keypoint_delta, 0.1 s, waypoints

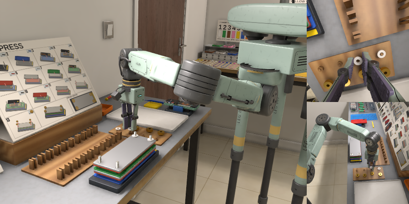R -70 411 992, -1 100 0, -74 0 68, 18. Base. Camera 1306, 1 31 95, 100 -3 0

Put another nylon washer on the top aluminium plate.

R506480484496500505506500496 B500500500
